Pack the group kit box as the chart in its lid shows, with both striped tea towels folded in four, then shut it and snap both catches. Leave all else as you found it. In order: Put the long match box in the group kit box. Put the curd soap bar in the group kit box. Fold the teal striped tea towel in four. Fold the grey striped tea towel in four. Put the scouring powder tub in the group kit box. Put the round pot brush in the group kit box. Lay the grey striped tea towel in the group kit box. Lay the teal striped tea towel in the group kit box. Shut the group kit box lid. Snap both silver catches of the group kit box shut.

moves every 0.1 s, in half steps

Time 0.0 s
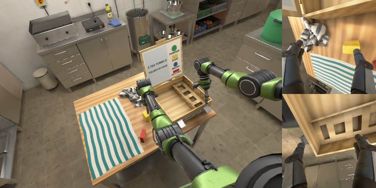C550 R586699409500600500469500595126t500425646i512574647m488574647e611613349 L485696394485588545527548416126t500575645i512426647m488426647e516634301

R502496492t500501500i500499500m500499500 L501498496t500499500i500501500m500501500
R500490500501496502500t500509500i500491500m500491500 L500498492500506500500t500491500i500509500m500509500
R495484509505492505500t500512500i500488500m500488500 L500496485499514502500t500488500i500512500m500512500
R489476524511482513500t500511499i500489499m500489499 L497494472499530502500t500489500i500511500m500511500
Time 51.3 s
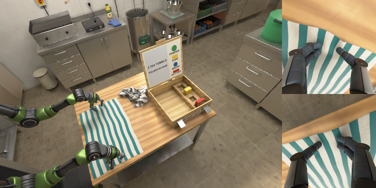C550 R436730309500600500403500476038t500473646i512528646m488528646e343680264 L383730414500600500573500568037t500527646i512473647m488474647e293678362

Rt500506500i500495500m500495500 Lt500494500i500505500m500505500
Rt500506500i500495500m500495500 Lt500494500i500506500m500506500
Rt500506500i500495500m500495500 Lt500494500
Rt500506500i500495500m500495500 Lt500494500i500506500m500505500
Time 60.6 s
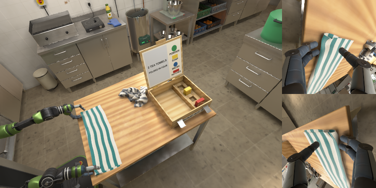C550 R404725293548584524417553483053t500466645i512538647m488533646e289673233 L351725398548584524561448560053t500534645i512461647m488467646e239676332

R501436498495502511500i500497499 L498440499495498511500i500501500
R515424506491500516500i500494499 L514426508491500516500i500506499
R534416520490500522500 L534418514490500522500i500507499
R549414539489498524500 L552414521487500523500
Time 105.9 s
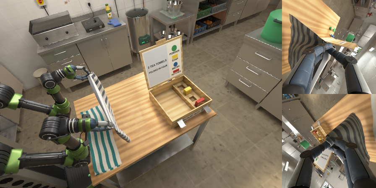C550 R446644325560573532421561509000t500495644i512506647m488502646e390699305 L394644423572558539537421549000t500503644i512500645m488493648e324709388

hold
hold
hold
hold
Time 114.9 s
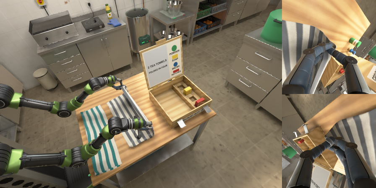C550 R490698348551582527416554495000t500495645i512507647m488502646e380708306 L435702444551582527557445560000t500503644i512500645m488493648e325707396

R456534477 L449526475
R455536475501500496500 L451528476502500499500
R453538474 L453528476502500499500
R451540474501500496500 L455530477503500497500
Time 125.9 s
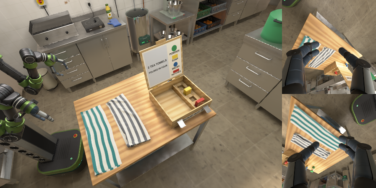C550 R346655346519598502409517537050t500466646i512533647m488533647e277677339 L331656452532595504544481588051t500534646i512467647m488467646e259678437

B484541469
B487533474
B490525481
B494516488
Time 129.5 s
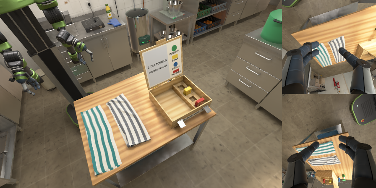C550 R297655403512598486478517596050t500466646i512533647m488533647e251677456 L374656476522595477597481514051t500534646i512467647m488467646e321678527

B502513497
B504519496
B505525495
B507531495
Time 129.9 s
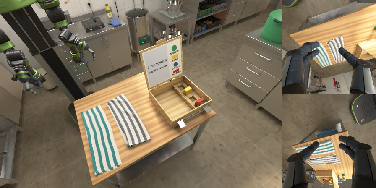C550 R301655406513598486479517596050t500466646i512533647m488533647e256677460 L379655478522595476597481513051t500534646i512467647m488467646e327678530

B508536494
B508541492
B509546491
B510550490
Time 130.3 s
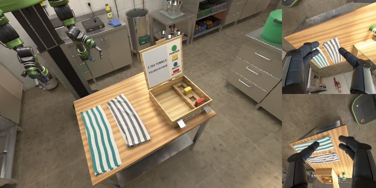C550 R313656414512598485481517597050t500466646i512533647m488533647e270677469 L393655485521595476598481511051t500534646i512467647m488467646e342678537

B512554490
B512558489
B513562488
B513565487
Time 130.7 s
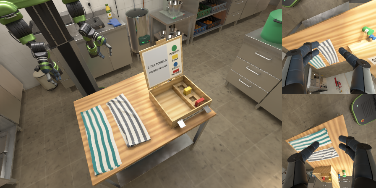C550 R331656425512598485484517597050t500466646i512533647m488533647e289677481 L412656493520595475598481508051t500534646i512467647m488467646e363678547

B514568487
B515570487
B515571486
B515572486
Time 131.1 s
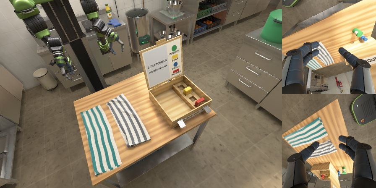C550 R353655438511598484488517598050t500466646i512533647m488533647e313677495 L437655502519595474598481504051t500534646i512467647m488467646e390678558

B515573486
B516573486
B516573486
B515573486
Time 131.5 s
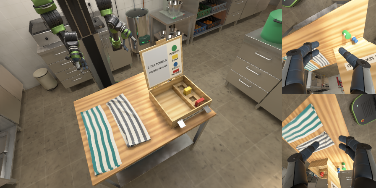C550 R376655450510598484492517598050t500466646i512533647m488533647e338677509 L463655511518595474598481500051t500534646i512467647m488467646e418678569

B515571486
B515569487
B514567487
B513565487
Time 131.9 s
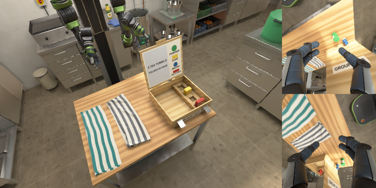C550 R399655461510598484496517598050t500466646i512533647m488533647e363677521 L488656518517595473598481496051t500534646i512467647m488467646e445678578

B513562488
B512558489
B511554490
B511550490
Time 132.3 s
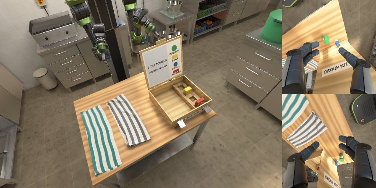C550 R419655469509598483499517599050t500466646i512533647m488533647e385677530 L510656524516595472598482493051t500534646i512467647m488467646e469678584

B510546491
B508541492
B507536493
B506531494
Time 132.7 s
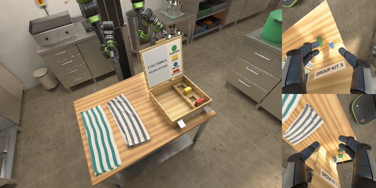C550 R433655475508598483502517599050t500466646i512533647m488533647e400677537 L525656527515595472598482491051t500534646i512467647m488467646e486679588

B505525496
B504519497
B503513497
B501507498
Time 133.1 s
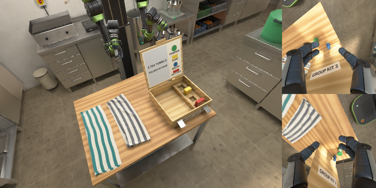C550 R440655477508598483503517599050t500466646i512533647m488533647e408677539 L533656528515595472598482489051t500534646i512467647m488467646e494678590

hold
hold
hold
hold
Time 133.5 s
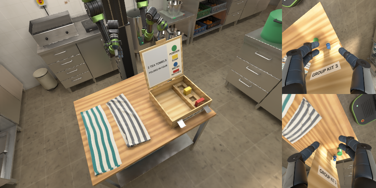C550 R439655477509598483503517599050t500466646i512533647m488533647e409677540 L532655528515595472598481489051t500534646i512467647m488467646e494678591

hold
R513506504500498500500t500497500i500503500m500503500
R527512508502496501500t500490500i500510500m500510500
R553526513503492503500
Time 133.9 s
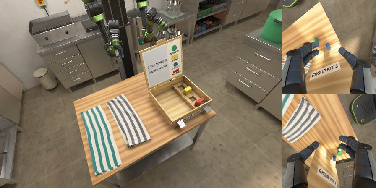C550 R441656478509598483502516599057t500462646i512536647m488536647e409678540 L533656528515595472598481489051t500534646i512467647m488467646e494678591

R576538517505488504500
R602552522507484504500
R620562525507484504500
R629566528509482505500
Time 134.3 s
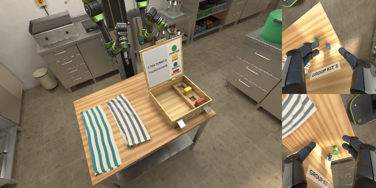C550 R457664481507599488494513599069t500456646i512543647m488543647e412678543 L532655528515595472598481489051t500534646i512467647m488467646e494678591

R631570528509480505500
R631572528509480505500
R629574528507480504500
R628576525507482504500
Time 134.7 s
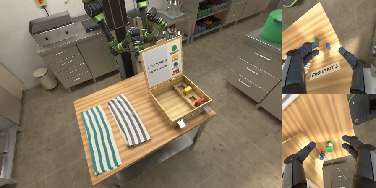C550 R480677485504600494482507598070t500456646i512543647m488543647e418676545 L533656528515595472598481489051t500534646i512467647m488467646e494678591

R626576525507482504500
R620578523507482504500
R611576520505484504500
R590568513504488501500
